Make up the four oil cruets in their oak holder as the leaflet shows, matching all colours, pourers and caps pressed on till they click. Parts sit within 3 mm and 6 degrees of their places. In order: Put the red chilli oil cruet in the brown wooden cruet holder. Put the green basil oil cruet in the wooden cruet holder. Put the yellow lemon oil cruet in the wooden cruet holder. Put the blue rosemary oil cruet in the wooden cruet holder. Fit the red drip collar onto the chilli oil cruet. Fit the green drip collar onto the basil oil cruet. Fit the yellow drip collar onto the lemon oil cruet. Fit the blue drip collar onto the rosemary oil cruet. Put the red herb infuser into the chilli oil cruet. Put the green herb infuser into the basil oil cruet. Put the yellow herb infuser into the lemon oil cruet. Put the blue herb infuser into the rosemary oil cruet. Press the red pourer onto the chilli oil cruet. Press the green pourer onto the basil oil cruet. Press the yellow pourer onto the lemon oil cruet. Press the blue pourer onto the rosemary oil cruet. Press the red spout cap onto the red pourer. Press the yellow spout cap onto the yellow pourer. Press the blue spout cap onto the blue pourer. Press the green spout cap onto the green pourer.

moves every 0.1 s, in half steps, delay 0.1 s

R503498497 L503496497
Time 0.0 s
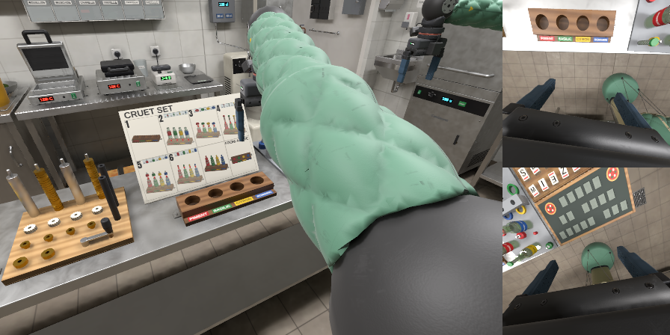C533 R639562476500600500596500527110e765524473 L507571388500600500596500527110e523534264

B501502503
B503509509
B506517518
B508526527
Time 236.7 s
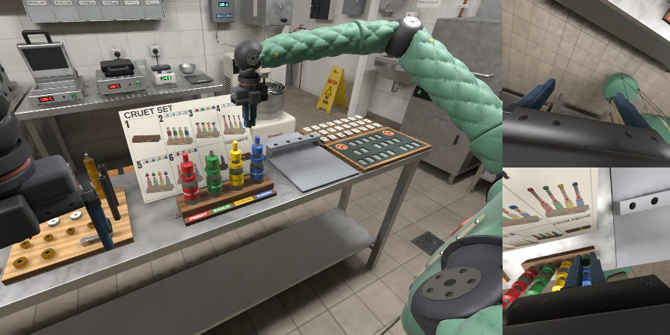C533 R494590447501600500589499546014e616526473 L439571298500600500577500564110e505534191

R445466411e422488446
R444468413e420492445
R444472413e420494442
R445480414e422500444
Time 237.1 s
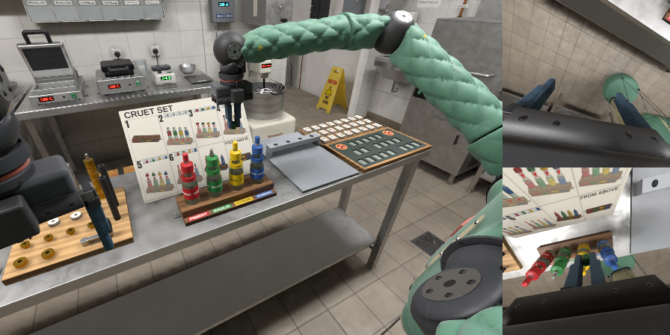C533 R482584428501600500589499546014e602522462 L439571298500600500577500564110e505534191

R450490421e427506446
R458502433e436512454
R475518456e452518470
R486528474e464520484
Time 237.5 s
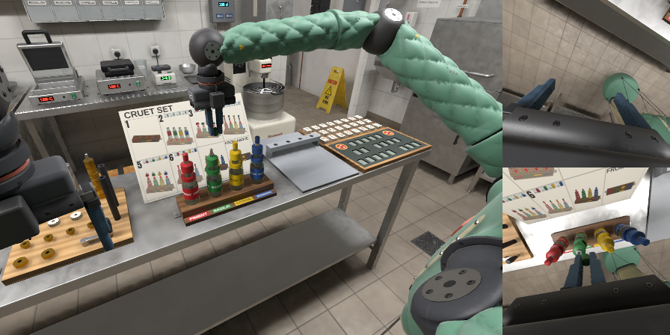C533 R471583413501600500589499546014e591522453 L439571298500600500577500564110e505534191

R497526489
R501516499
R503506500
hold
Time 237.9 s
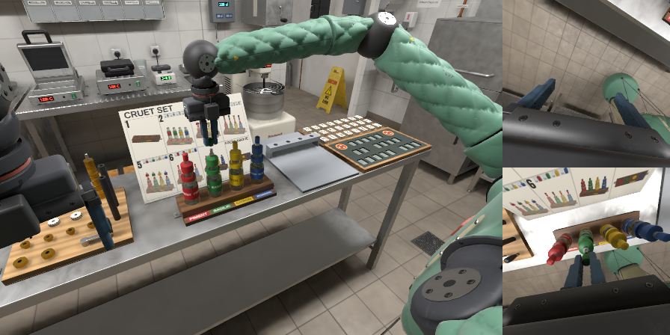C533 R470588411500600500589500546014e589524453 L439571298500600500577500564110e505534191

hold
hold
R504502501
R504510501
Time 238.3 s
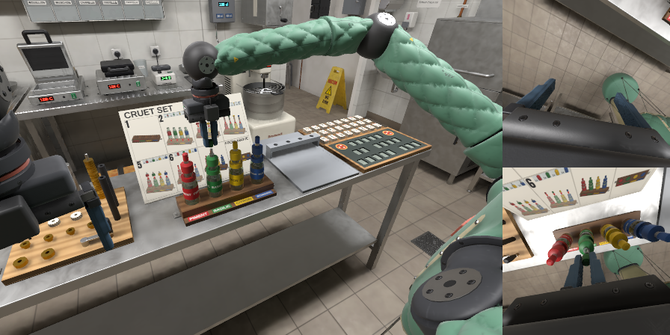C533 R470589410500600500589500546014e589524453 L439571298500600500577500564110e505534191

R504512501
R503510500
hold
R504500498
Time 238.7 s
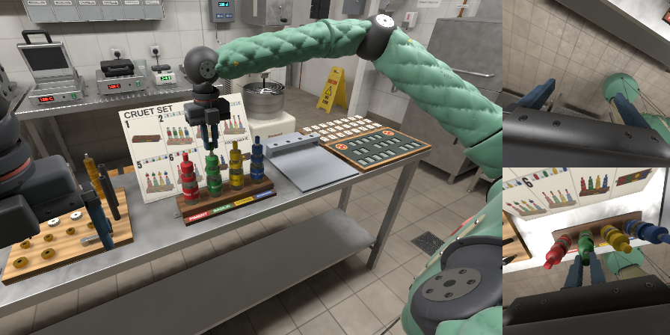C533 R470591411500600500589500546014e589525454 L439571298500600500577500564110e505534191

hold
hold
R503506500
R503516500
R503520500
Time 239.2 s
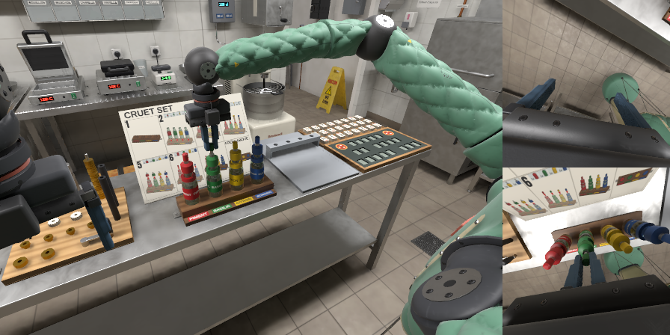C533 R470593411500600500589500546014e589526455 L439571298500600500577500564110e505534191

R503516500
R504510501
hold
R503504500
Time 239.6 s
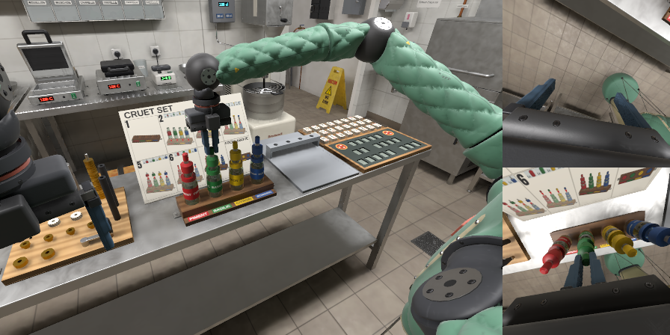C533 R470595411500600500589500546014e589527455 L439571298500600500577500564110e505534191

R503500500500502500514
R503498500
hold
hold
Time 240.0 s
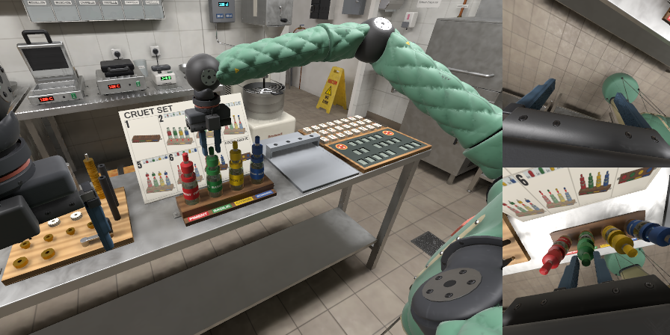C533 R470595411500600500589500546028e589527455 L438571298500600500577500564110e505534191

hold
hold
hold
hold
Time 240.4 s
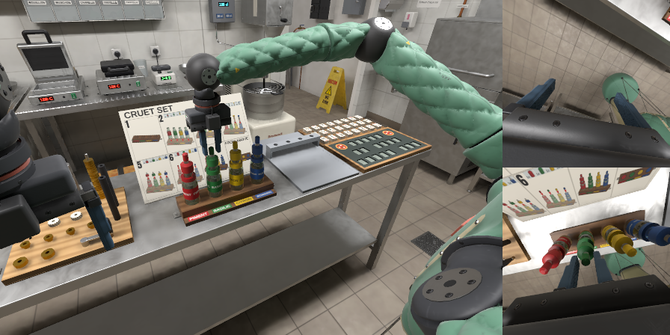C533 R470595411500600500589500546028e589527455 L439571298500600500577500564110e505534191

R503484500
R504466498500500500540
R507438495500500500540e495482479
R509416490500500500540e499472475
R519410469500500500529e500468473
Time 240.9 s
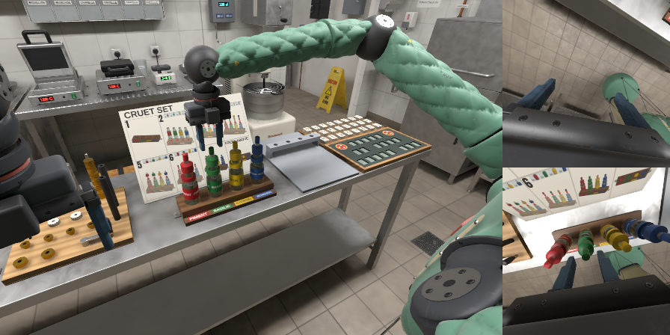C533 R470586410500600500589500545062e590522452 L439571298500600500577500564110e505534191

R527424452e500470473
R533448441e500474476
R531470444e498484482
R524486457e494492486
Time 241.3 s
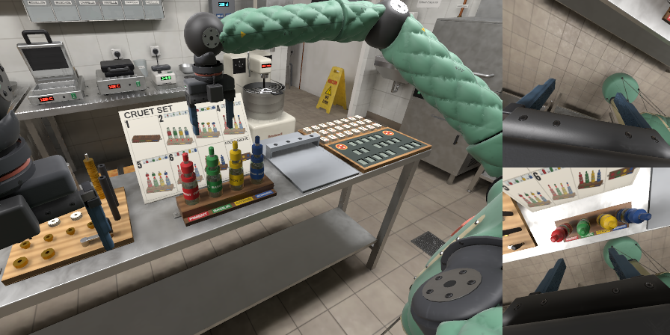C533 R475573400500600500589500546080e593514449 L439571298500600500577500564110e505534191

R517494472e491500489
R511498488e488506492
Re488508495
hold
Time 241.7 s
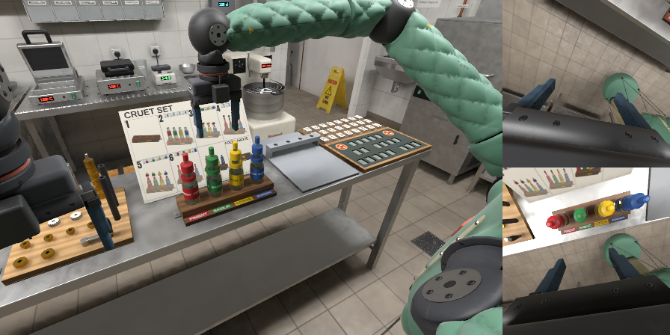C533 R478572395500600500589500546080e594513448 L439571298500600500577500564110e504534192

R504496498
hold
hold
hold
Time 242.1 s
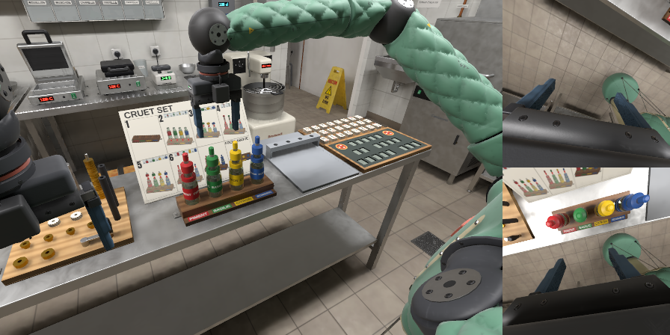C533 R478572395500600500589500546080e594513448 L439571298500600500577500564110e505534191

hold
hold
hold
hold
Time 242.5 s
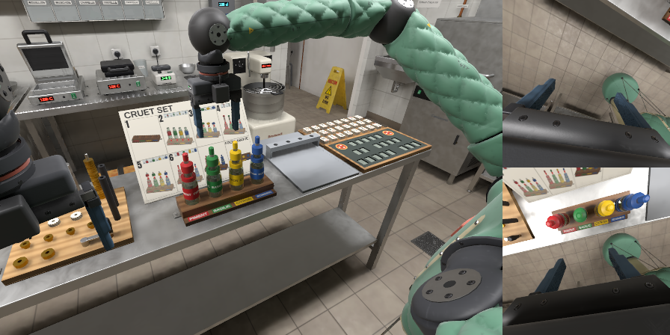C533 R478572395500600500589500546080e594513448 L439571298500600500577500564110e505534191

hold
hold
hold
hold
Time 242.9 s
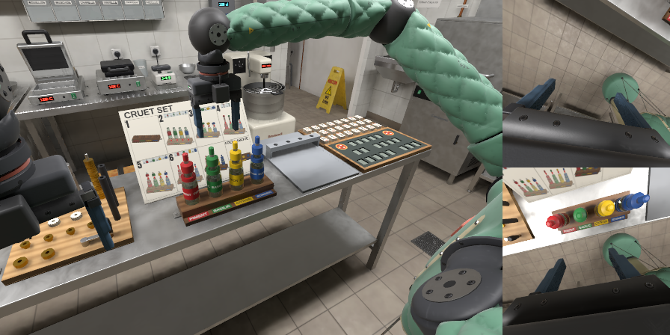C533 R478572395500600500589500546080e594513448 L439571298500600500577500564110e505534191

done
